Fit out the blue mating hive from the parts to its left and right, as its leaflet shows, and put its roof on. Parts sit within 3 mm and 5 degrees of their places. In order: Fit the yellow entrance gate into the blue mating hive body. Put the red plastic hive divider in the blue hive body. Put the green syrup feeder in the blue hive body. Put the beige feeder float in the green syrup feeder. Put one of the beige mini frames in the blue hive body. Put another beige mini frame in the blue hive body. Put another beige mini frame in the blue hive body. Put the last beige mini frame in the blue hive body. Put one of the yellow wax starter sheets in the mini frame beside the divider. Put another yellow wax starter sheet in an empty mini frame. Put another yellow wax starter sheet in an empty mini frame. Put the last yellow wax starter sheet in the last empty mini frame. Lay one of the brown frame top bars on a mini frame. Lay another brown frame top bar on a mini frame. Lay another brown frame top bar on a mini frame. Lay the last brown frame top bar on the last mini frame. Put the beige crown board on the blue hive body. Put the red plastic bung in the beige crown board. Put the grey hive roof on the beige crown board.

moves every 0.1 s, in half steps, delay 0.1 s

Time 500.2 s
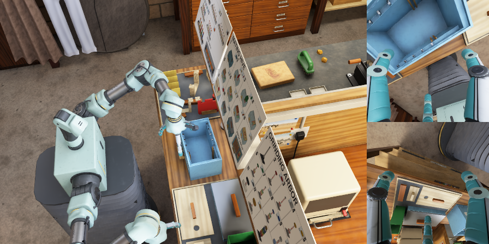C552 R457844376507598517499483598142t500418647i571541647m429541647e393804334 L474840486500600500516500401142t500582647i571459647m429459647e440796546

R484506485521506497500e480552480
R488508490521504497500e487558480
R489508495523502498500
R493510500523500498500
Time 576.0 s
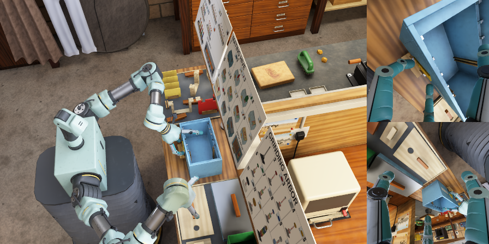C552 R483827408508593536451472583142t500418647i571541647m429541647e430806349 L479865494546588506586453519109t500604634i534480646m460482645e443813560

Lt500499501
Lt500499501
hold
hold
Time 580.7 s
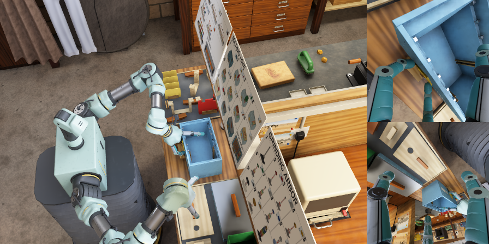C552 R483827408508593536451472583142t500418647i571541647m429541647e430806349 L480866495546588512587453515106t500604635i534480646m465480646e443810557

L497494508477500495500
L497494508477500495500
L496494507483500496500
hold
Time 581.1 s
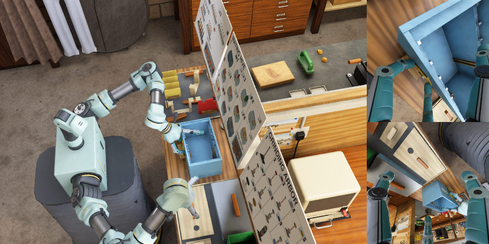C552 R483827408508593536452472583142t500418647i571541647m429541647e430806349 L480865495548588502586453520106t500604635i534480646m465480646e442815564

Lm501500500
hold
hold
L499498502
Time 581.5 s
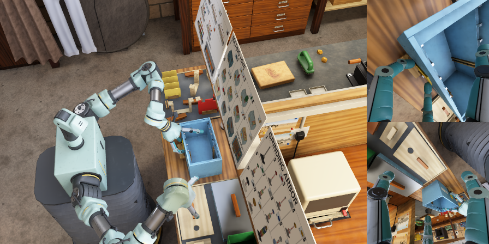C552 R483827408508593536451472583142t500418647i571541647m429541647e430806349 L480865495548588498586453522106t500604635i534480646m466480646e441816566

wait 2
L498496503491500499500
L497496505485500497500
L496494507479500496500
L496494509477500495500
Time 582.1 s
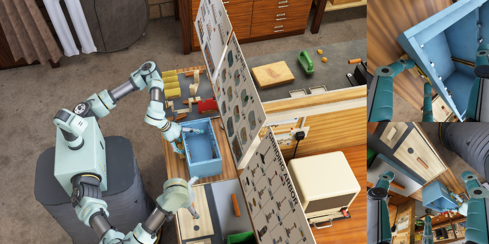C552 R483827408508593536451472583142t500418647i571541647m429541647e430806349 L480865495549587495585454523106t500604635i534480646m466480646e441818567

L496494509476500494500
L496494509474500495500
L496494509474500495500
L496494509474500495500
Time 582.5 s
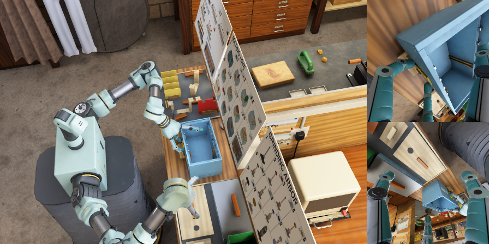C552 R483827408508593536451472583142t500418647i571541647m429541647e430806349 L480864496551585485584455529106t500604635i534480646m466480646e439824573

hold
L497494505
hold
L499496502498500499500
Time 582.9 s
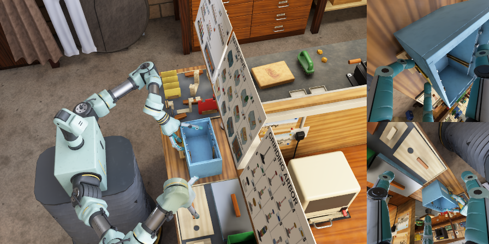C552 R483827408508593536451472583142t500418647i571541647m429541647e430806349 L479863497552582476583457534106t500604635i534480646m466480646e436829578

hold
L498498503
hold
hold
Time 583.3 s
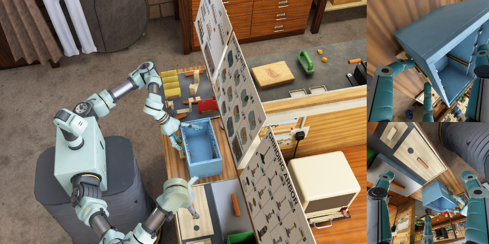C552 R483827408508593536452472583142t500418647i571541647m429541647e430806349 L479863497553581475583457534106t500604635i534480646m466480646e436829579

Lm500502500
Lm500502501
hold
Lm500502501
hold
Lm501502500
Lm501501499
L497498501498500499500m502501498
L497498501496500499500m502500497
hold
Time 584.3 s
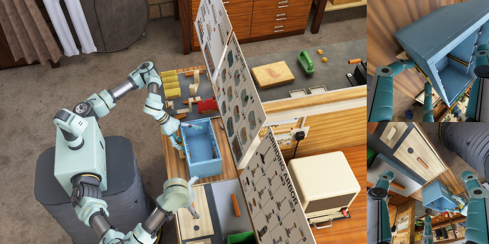C552 R483827408508593536451472583142t500418647i571541647m429541647e430806349 L479863497553581475583457534105t500604635i534480646m466481647e436829579

L497498501496500499500m501499499
L497498501496500499500i501500501m499499501
hold
L499496502496500499500
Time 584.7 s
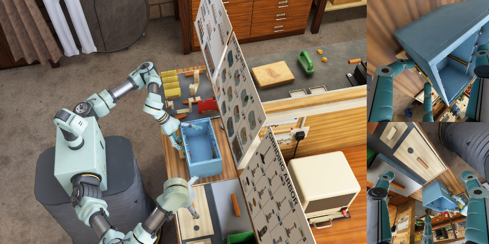C552 R483827408508593536451472583142t500418647i571541647m429541647e430806349 L479863497553581473583457535105t500604635i534480646m467480645e436830580

L499496502496500499500i499500500m500501501
L499496502494500498500
hold
hold
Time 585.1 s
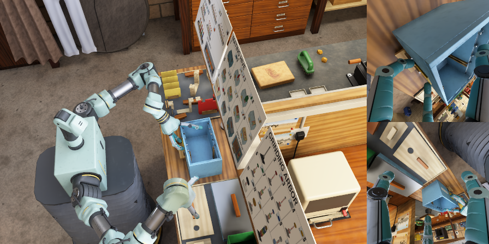C552 R483827408508593536451472583142t500418647i571541647m429541647e430806349 L479863497553580472583458536106t500603635i535480647m466480646e435831580

hold
L497498501498500499500i499501499m499502501
Lm499503501
Li499502498
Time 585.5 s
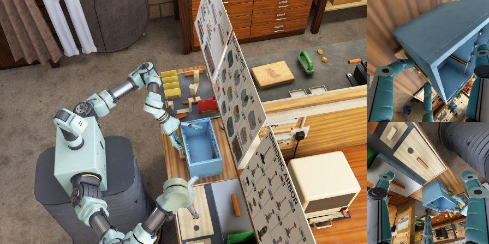C552 R483827408508593536451472583142t500418647i571541647m429541647e430806349 L479863496553579470583458537106t500603635i534480647m466480647e435832581

Li500501499
Li500500501m501502499
Lm502501498
Lm503501497
L498498503498500499500m503500497
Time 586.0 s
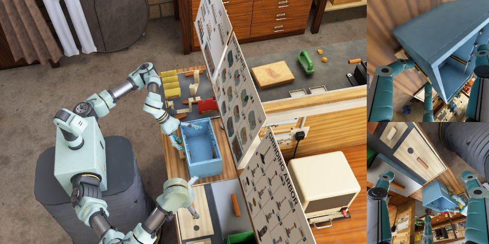C552 R483827408508593536452472583142t500418647i571541647m429541647e430806349 L479863496553579470583458537105t500603635i534480647m466481647e435832581

Lm502499498
Li499500499m500498500
L497496501496500499500m498498502
L496498502i499501498m498499502
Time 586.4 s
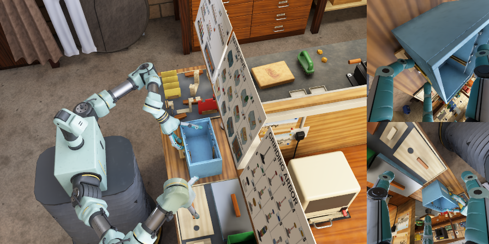C552 R483827408508593536452472583142t500418647i571541647m429541647e430806349 L479863497554579470583458537104t500603635i534480647m468480644e435833581

L496498502494500498500i500501500m499500502
L497498505494500498500i501500500m500501501
L498498503492500497500
L498498503m500501500
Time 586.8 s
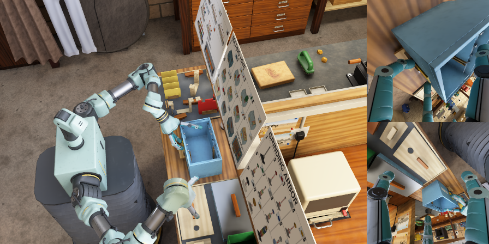C552 R483827408508593536451472583142t500418647i571541647m429541647e430806349 L479863497554578468583458538106t500604635i534481646m466479647e434834582

L498500503494500498500
L497500505494500498500m500502499
L497500505494500498500m500503499
hold
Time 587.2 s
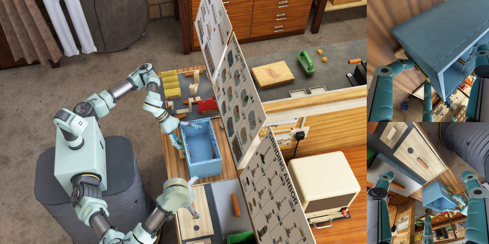C552 R483827408508593536451472583142t500418647i571541647m429541647e430806349 L479863497555576465582459539106t500603635i534480646m466480647e433836584

Lm499503500
Lm499502501
hold
Lm500501501
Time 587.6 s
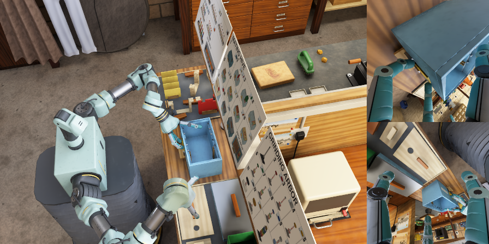C552 R483827408508593536451472583142t500418647i571541647m429541647e430806349 L479863497555575464582460540106t500603635i534480646m465481646e432837584

Lm501500501
hold
Lm502499500
hold
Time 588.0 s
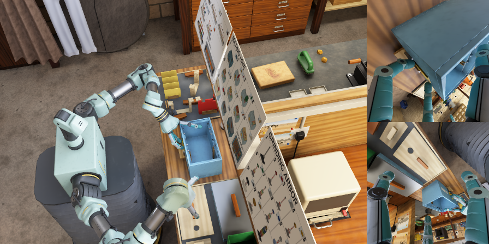C552 R483827408508593536452472583142t500418647i571541647m429541647e430806349 L479863497555575464582459540106t500603635i534480646m466480647e432837585

Lm501501498
Lm500502498
Lm498503497
Lm497503498
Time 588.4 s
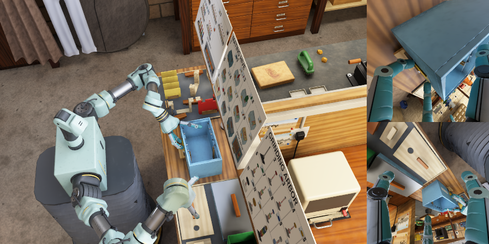C552 R483827408508593536452472583142t500418647i571541647m429541647e430806349 L479863497555575464582460540105t500603635i534480646m467480646e432837584

Lm496502500
Lm496501502
L497496501m500501503
Lm503501503
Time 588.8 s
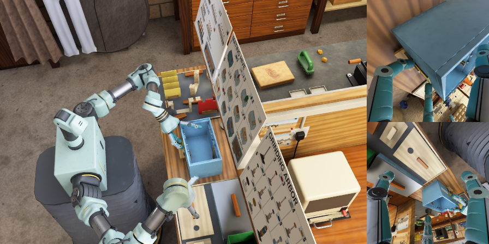C552 R483827408508593536451472583142t500418647i571541647m429541647e430806349 L479863497555575464582460540106t500603635i534480646m464481645e432837584

Lm506500503
Lm507499501
Lm506499500
L498498503m503500497
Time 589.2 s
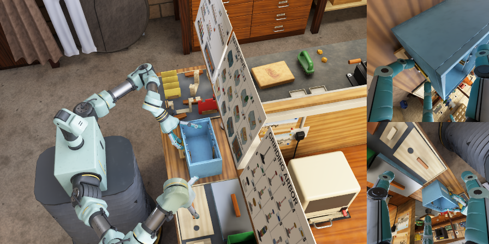C552 R483827408508593536451472583142t500418647i571541647m429541647e430806349 L479863497555575464582459540105t500603635i534480646m468480649e432837584

Lm497500497
L496498502m491500497
L494496501m495501499
L493496500m498501500
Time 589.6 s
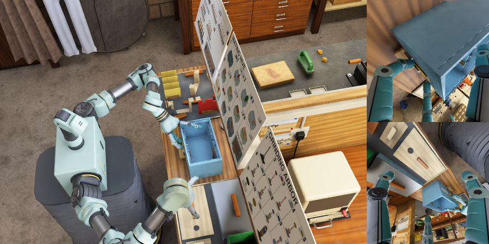C552 R483827408508593536452472583142t500418647i571541647m429541647e430806349 L479863497555575464582460540105t500604635i534480646m468480646e432837585

L493496500m501501501
L490496501m501500501
L488494500
hold
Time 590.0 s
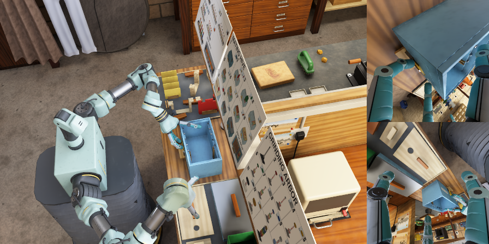C552 R483827408508593536451472583142t500418647i571541647m429541647e430806349 L478863497555575464582459540106t500603635i534480646m465480646e432837584

hold
hold
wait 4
L494484501
L494466501
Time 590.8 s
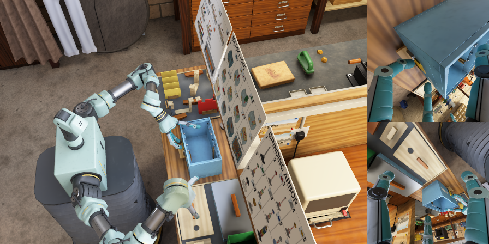C552 R483827408508593536452472583142t500418647i571541647m429541647e430806349 L477863497555575464582460540106t500603635i534480646m466480646e432837584

L491438503
L489416510
L487400516
L487394520
